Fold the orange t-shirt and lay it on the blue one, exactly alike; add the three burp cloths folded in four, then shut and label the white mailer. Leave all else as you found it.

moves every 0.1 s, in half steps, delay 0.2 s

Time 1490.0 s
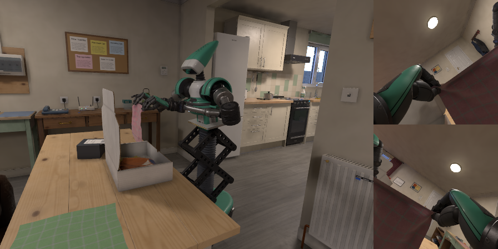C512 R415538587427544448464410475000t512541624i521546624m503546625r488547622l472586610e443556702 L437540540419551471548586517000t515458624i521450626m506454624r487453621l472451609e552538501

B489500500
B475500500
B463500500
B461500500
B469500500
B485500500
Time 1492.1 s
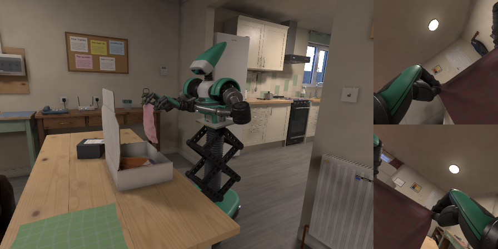C512 R430539595427544448464410474000t512541624i521546624m503546625r488547622l472586610e458556710 L453541549419550471548586517000t515458624i521450626m506454624r487453621l472451609e568539509

R496528500 L503528502
R498530499501500498500 L502530501499500502500
R500528500 L502530501
R502528501 L500528500
R500526500 L500524500
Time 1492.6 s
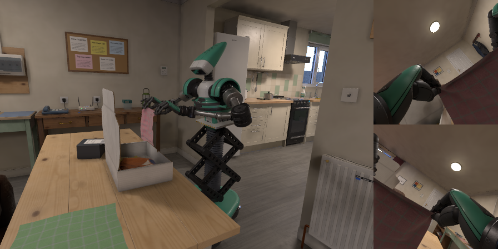C512 R429547594428547449462412473000t512541624i521546624m503546625r488547622l472586610e460558710 L453548549417547470544588516000t515458624i521450626m506454624r487453621l472451609e569542510

R500520500 L502520501
R500510500 L502512501
hold
R500500500
hold
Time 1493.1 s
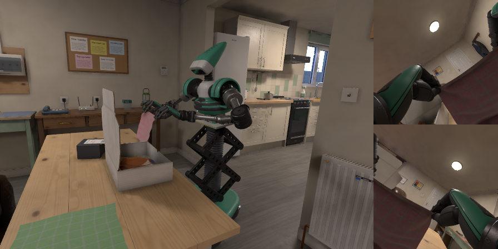C512 R429553594428547449462412473000t512541624i521546624m503546625r488547622l472586610e462559711 L453554549417547470544588516000t515458624i521450626m506454624r487453621l472451609e569544511

hold
hold
hold
hold
R502492501 L502494501
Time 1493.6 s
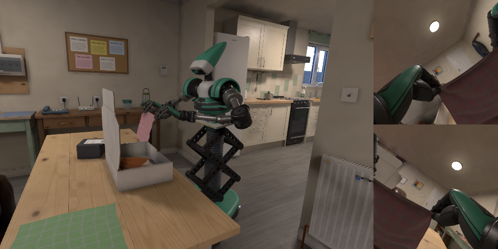C512 R429553594428547449462412473000t512541624i521546624m503546625r488547622l472586610e462560711 L453554549417547470544588516000t515458624i521450626m506454624r487453621l472451609e569544511

R503488502 L502488501
R505484503e492488502 L503484502
R505482503e492488502 L505484503
R503482502502498501500e495494501 L505482503
R505482503e497496501 L505480503
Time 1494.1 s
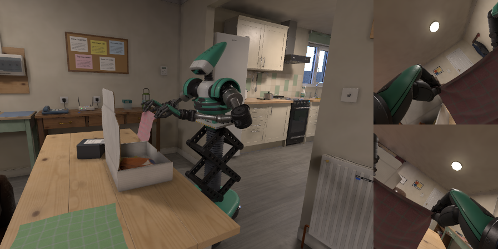C512 R429550595428547449462412473000t512541624i521546624m503546625r488547622l472586610e461558711 L454552549417547470544588516000t515458624i521450626m506454624r487453621l472451609e569544511

R505480503e497494498 L503478502
R505478503 L504478500
R505480503 L503482502
R506482501 L502484501
R503484502
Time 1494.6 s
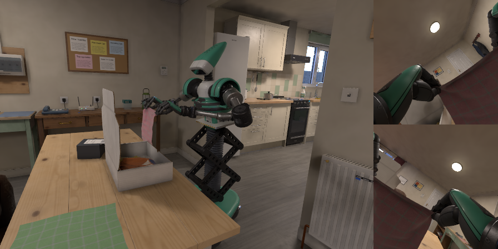C512 R431545595428547448462412472000t512541624i521546624m503546625r488547622l472586610e460557711 L455547550417547470544588516000t515458624i521450626m506454624r487453621l472451609e570542510

R502486501
R502492501
hold
hold
hold
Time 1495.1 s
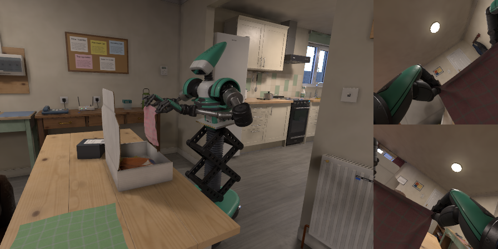C512 R432542596428547448462412472000t512541624i521546624m503546625r488547622l472586610e459556711 L455545550417547470544588516000t515458624i521450626m506454624r487453621l472451609e570541510

hold
hold
hold
hold
R500508500 L502504501
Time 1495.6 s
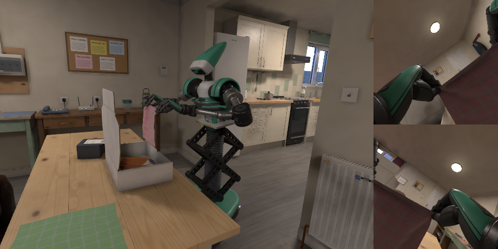C512 R432542596428547448462412472000t512541624i521546624m503546625r488547622l472586610e459556711 L455545550417547470544588516000t515458624i521450626m506454624r487453621l472451609e570541510

R500514500 L502508501
R500518500 L502512501
R500520500 L501516503
R500522500498500499500 L501518503
R498522499 L502518501
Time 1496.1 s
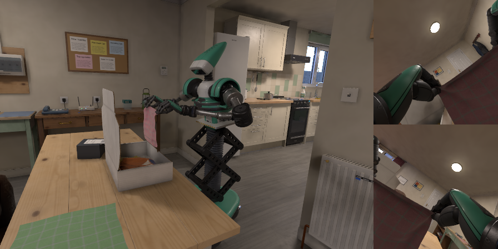C512 R432544596428547448462412472000t512541624i521546624m503546625r488547622l472586610e460557712 L455546550417547470544588516000t515458624i521450626m506454624r487453621l472451609e570542510

R498522499 L500520500e498500499
R497524498 L498522499
R492522498 L495520497
R489516495 L490518494
R483508490e494500491 L483510490
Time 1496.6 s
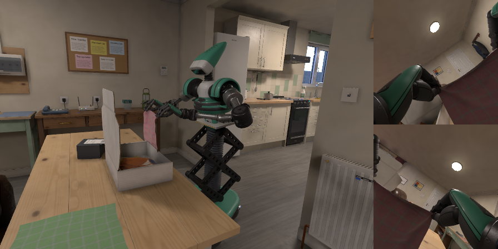C512 R431551595429547448462412473000t512541624i521546624m503546625r488547622l472586610e462559712 L455552550417547470544588516000t515458624i521450626m506454624r487453621l472451609e570543511

R476504485e489498487 L475504487
R472502485e492500486 L472502485
R472502485e494502487 L472502485
R473506486e494502487 L474506484
R475510487e497502486 L476510485
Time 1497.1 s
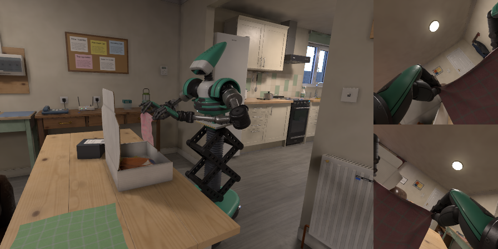C512 R426553593429547448462412473000t512541624i521546624m503546625r488547622l472586610e461559710 L450555548417547470544588516000t515458624i521450626m506454624r487453621l472451609e567545511

R476514485e498504487 L475514487
R477516488e498506487 L477518488
R477520488e498506487 L478520487
R477520488e498506487 L478518487
R479518488e498504487 L478518489
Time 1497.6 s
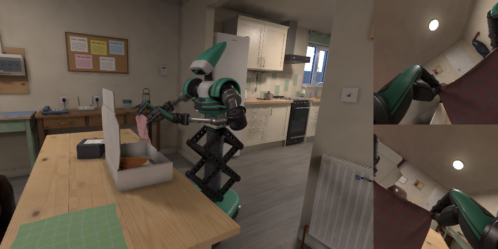C512 R418557589429547448462412472000t512541624i521546624m503546625r488547622l472586610e460560707 L443558544417547470544588516000t515458624i521450626m506454624r487453621l472451609e563547512

R480520490 L480520490501500498500
R480520490501500498500 L480520490
R481522489 L481520489
R483520490 L483520490
R482520491 L483520490501500498500
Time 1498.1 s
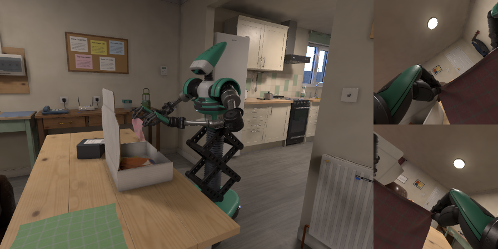C512 R412562586429548448461412472000t512541624i521546624m503546625r488547622l472586610e459561704 L437564541417548470545588516000t515458624i521450626m506454624r487453621l472451609e559549513

R484520492501500498500 L483520490
R484520492 L484518492
R485518491 L485518493
R486518492 L486518492501500498500
R488516493 L486518492
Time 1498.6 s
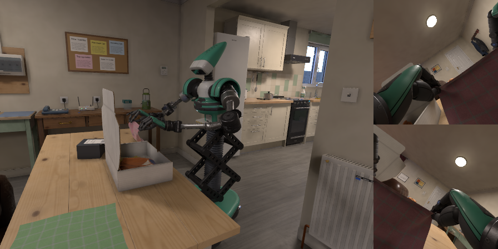C512 R407568583429549449460413472000t512541624i521546624m503546625r488547622l472586610e459563700 L432569538418549471546587517000t515458624i521450626m506454624r487453621l472451609e556552515

R488516493501500498500 L488516493
R487516494 L490516494
R489514495 L489516495
R489514495 L489514495
R491512495e495498492 L491512495
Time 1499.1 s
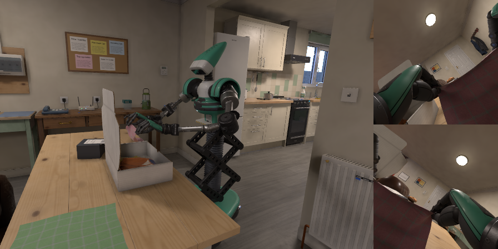C512 R404573581430549449460413471000t512541624i521546624m503546625r488547622l472586610e459565698 L428574536418549471546587517000t515458624i521450626m506454624r487453621l472451609e554554516

R495506497
L498502499
L500500500
hold
hold
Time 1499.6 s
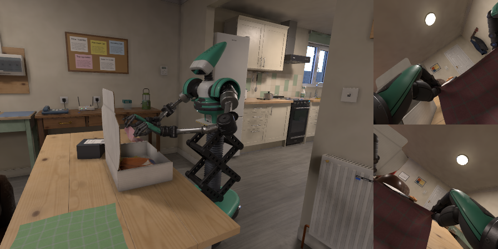C512 R402576580430550449460413471000t512541624i521546624m503546625r488547622l472586610e459565696 L426577535418549471546587517000t515458624i521450626m506454624r487453621l472451609e552555517

hold
R497500498 L497500498
R490502494 L493500496499500497500e492492498
R486502492 L490500494
R485502491501502498500 L486500492
R482502491 L486502492
R485500491 L488500493
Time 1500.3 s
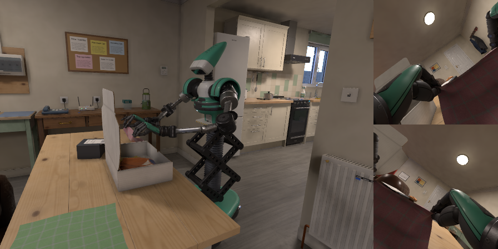C512 R400576579430550449460413471000t512541624i521546624m503546625r488547622l472586610e459565695 L425577534419550471547586517000t515458624i521450626m506454624r487453621l472451609e551554517

R486500492 L490500494
R488500493 L491500495
hold
hold
hold
